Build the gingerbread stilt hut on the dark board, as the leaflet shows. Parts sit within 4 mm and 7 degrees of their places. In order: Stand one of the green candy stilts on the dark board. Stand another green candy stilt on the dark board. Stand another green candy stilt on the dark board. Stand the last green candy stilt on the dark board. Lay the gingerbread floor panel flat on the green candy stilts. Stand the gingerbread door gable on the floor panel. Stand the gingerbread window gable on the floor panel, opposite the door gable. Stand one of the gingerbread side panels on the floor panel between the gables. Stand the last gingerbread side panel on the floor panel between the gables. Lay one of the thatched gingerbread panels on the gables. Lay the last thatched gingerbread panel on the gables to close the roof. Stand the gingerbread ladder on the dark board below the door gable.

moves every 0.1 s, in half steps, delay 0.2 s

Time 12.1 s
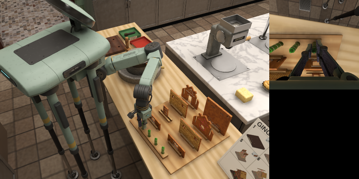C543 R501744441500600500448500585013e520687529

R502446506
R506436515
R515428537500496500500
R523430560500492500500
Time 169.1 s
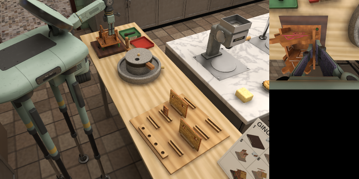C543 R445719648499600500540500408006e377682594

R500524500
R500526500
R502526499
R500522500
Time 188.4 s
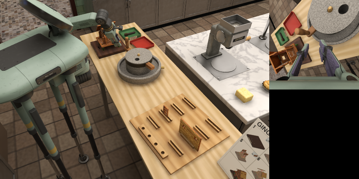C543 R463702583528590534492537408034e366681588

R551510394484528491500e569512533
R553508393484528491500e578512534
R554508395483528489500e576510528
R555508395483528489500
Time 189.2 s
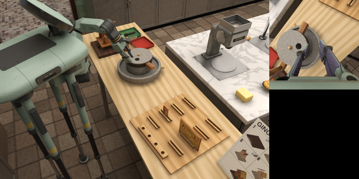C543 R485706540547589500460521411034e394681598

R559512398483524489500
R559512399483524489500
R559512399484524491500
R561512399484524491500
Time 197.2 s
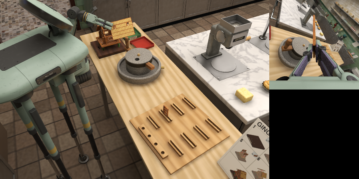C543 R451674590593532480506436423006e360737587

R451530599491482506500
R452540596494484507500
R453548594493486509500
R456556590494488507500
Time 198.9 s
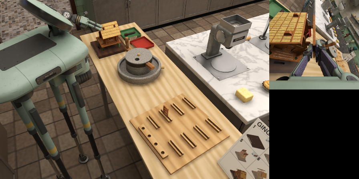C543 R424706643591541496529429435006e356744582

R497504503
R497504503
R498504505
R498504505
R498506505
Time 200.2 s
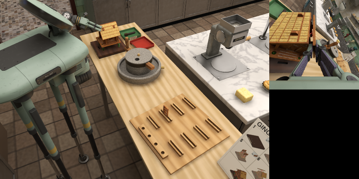C543 R423709645591541496529429436006e356744582

hold
R499502503
hold
hold
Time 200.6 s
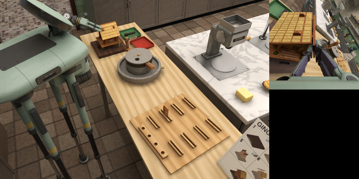C543 R422710646591541496528429435006e357745582

R500502500501500502526
hold
hold
hold
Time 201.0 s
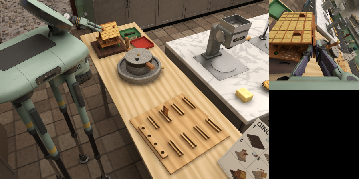C543 R422710647591541496529430435008e357745582

hold
hold
hold
hold
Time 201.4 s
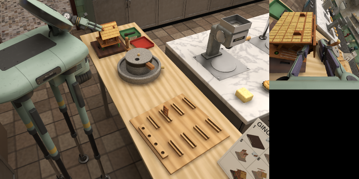C543 R422710647591541496529430435033e357745582

R486492501
R470486501
R452476499
R448472493499500503500e468464489
R470470462499502513500e450452477
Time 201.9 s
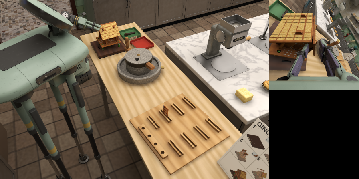C543 R418708647591541496529430435033e356743582

R504474428501504523500e447454469
R534480407501504530500e460462475
R551486405501504530533
R562492407502504527500
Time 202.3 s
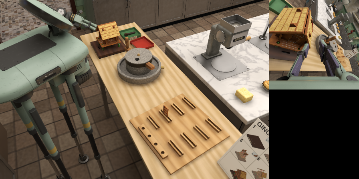C543 R414702637586551495536433434033e347735578

R567492407501506525500
R569494407502506523500
R570494410502506521500
R569496413503504518500
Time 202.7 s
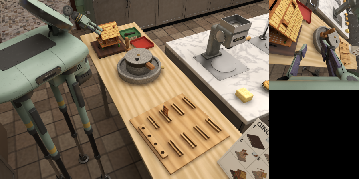C543 R427701617574567493546442433049e343729576

R571498412503504518500
R571498412505504517500
R573498413504506516500
R573500413505506513500
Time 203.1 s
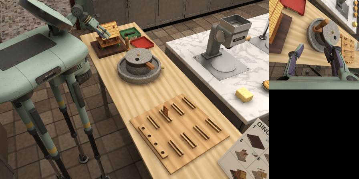C543 R442700599563577494552451430066e344720579

R572500414505504513500
R571500412505504513500
R572502410506504510500
R573504411506504509500
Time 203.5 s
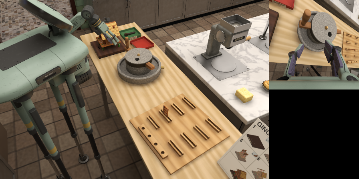C543 R457700581554584495555460427066e350706584

R573504411506504509500
R569504413507504508500
R566504412507504506500
R566504410508504503500e598434513
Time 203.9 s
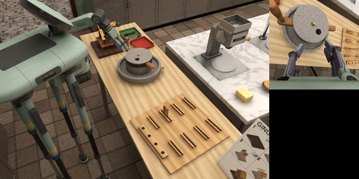C543 R472701563547588498556468424066e363688589

R566506410508502503500e629460527
R567508407508502503500e654478532
R564508406509504501500e663484520
R561510403510504498500e667488503
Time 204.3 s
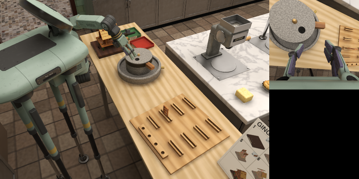C543 R485703544543590503556475421066e384673592

R560512401510502498500e669492488
R556514403510502498500e669498470
R554514402510502498500e667506456
R550514403511502496500e648502440
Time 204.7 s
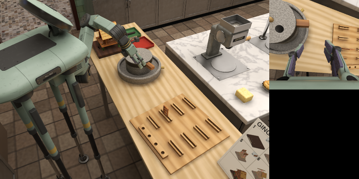C543 R498705524543590509555482419066e419670594

R549516399512502493500e640500424
R545518396512502493500e617488415
R541518396512502493500e609492406
R536520396513502490500e597492397
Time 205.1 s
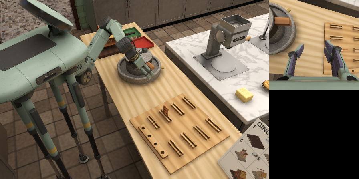C543 R509708504545588516554487417066e451670581

R533524397515502488500e593506391
R528526397515502488500e578502386
R523528394516502487500e561492377
R520528402516502487500
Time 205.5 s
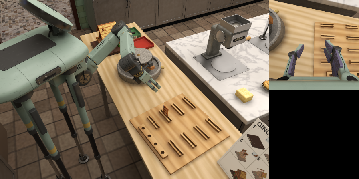C543 R517713482551582525553493415066e473669560

R515530412515502488500
R514532430513502489500
R514534447512500491500
R514530475
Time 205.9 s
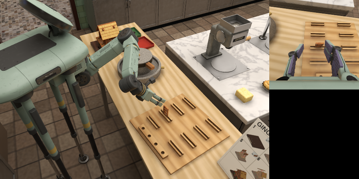C543 R521719462558574534552498415066e483667535

R516524496501502497500
R511514506
hold
hold
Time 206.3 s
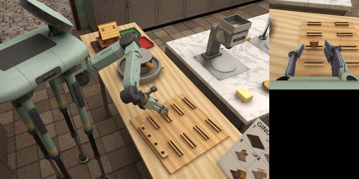C543 R524725458561571537552500415066e486669525

hold
R509512505
R520524512
R528534517
R531536518
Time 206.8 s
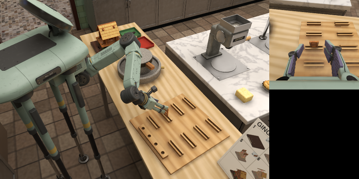C543 R524726458561571536551500414066e486669526

R528532517
R520524514500500500500
R509512507
hold
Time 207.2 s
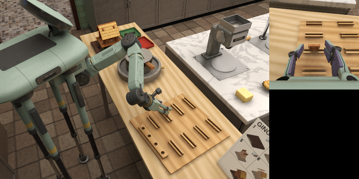C543 R530733462561571536552500414066e488673529

hold
R500500500500500500465
hold
hold
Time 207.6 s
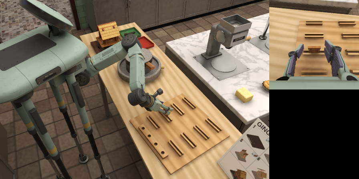C543 R532734463561571537552500414066e488674529

hold
hold
hold
hold
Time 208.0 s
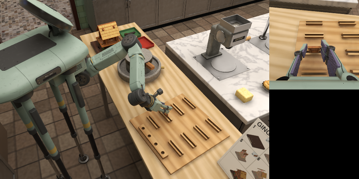C543 R532734463560571537552500414040e488674529

hold
hold
hold
R500484500
R498466501
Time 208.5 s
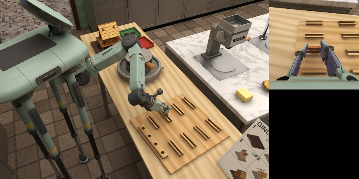C543 R532734463560571537552500414039e488674529

R492452512497502503500
R482448526491504506500e481486550
R466452550487508510500e484514590
R450458569484512513500e474528615
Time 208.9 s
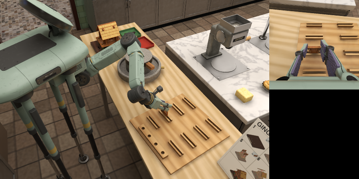C543 R531729464560571536551500414039e487671531

R442464583482512514500e457524626
R439468586484510513500e441516624
R435472588485508510500e428512618
R434476588487508510500
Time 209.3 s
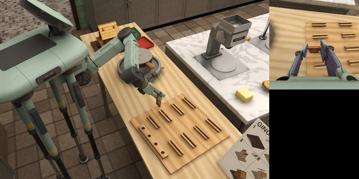C543 R522719477557579522544493411039e480674553

R432476589487508510500
R432478589488508509500e410538600
R432480589490506508500e389522591
R432482589491506506500e378524582
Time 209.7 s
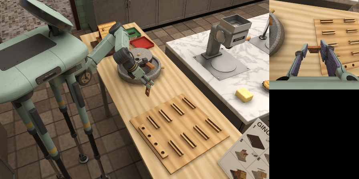C543 R508713495553584509539485409039e464679577

R431482592493506505500e365528577
R432484591493504505500e364538564
R434484588494504502500e361542550
R432484589494504502500e354546538
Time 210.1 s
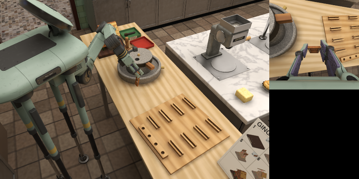C543 R493709514551586501535481408039e439686595

R430486590496502501500e347548526
R431488592497502499500e356560511
R432488591e359556497
R434490590499500498500e360552482
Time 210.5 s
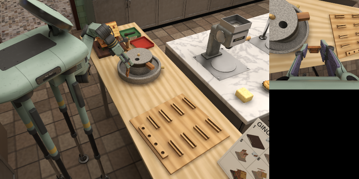C543 R479705532550586496533477408039e408695603

R432490591499500496500e359554469
R431490593500500494500e362550455
R433492593502500493500e368540442
R431494593503498492500e379538433
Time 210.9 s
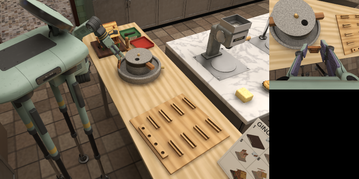C543 R465703551553585495531475408039e379708600

R433494593505498491500e399536434
R435496592507496491500e417534436
R436498594507496491500e435540444
R437498596508496488500e440532440
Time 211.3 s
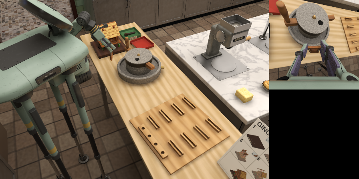C543 R450701570558581496530475408039e354717587

R437502596510496487500e454538447
R436504594510494487500e469544459
R438508595512494487500e471536458
R439510597514492486500e476534460
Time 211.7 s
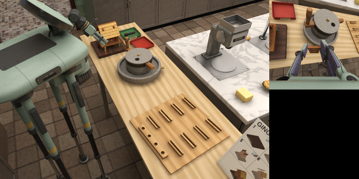C543 R437701590565576502530477407039e342725575

R439512597516492485500e488544470
R443516595517492483500
R445524597519492482500
R445528597521490481500
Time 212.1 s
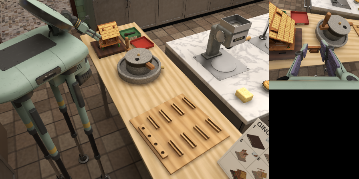C543 R423703610572568512532482407039e338734567

R450538592521490483500
R453548589523490482500
R462562579522490485500
R473568562518490486500
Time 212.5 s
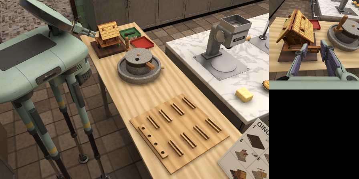C543 R411709629579556524535490407039e340746564

R484568541513494490500
R494560522507496497500
R499548509504498499500
R501536502
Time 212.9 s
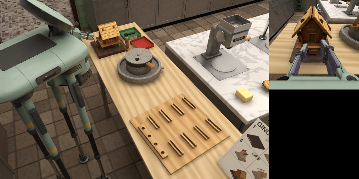C543 R404722643583543536540499408039e345761559

R502520499
hold
hold
hold
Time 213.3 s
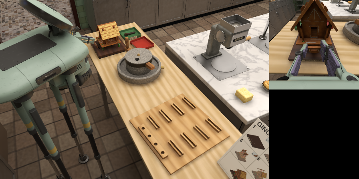C543 R404730644583542537541500409039e348767556

R506502504
R511504506
R514504508
R511504506
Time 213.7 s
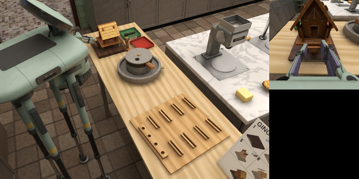C543 R405731644583542537541500409039e348767556

R508504503
R503506501
R500508500
R497510499
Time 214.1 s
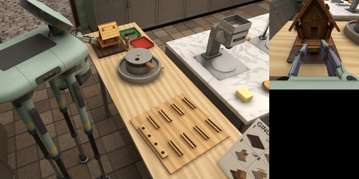C543 R407732645583542537541500409039e349767557

hold
R497502499499500503500
R505498502494500513500
R516496507489500526500
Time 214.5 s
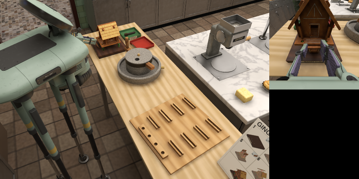C543 R407733645583542537541500409039e350768556

R523494510486500531500
R523496510488500530500
R521498509489500526500
R518500508490500523500
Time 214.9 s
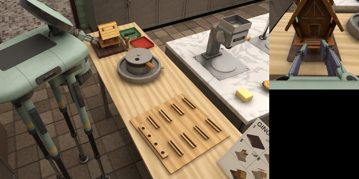C543 R410732647572561532541500409039e346756564

R513504506493498516500
R508510503497500508500
R503512501
R500514500500500500500
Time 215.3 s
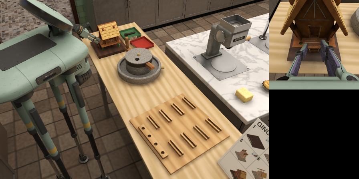C543 R413733648564571529541500409039e345749568

R500514500
R500510500
R500506500
hold
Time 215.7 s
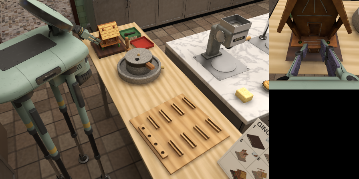C543 R413736648564571529541500409039e346751568

hold
R500502500498500501527
hold
hold
hold
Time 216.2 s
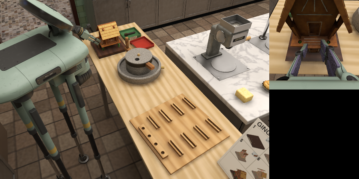C543 R413736648564571529541500409041e346751568

hold
hold
R495494498
R487484494
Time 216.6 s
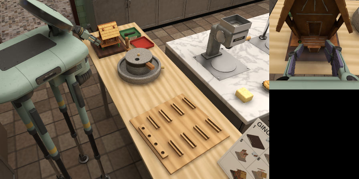C543 R413736648564571529541500409066e346751568

R479470491
R471458488
R466448485
R464438484
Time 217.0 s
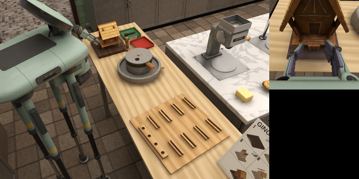C543 R411733647564571529541500409066e344749568

R469436486
R474444489
R479456491
R484468493
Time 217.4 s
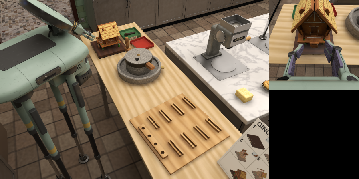C543 R404721644564571529541500409066e341742568

R492478497
R497492499
hold
hold
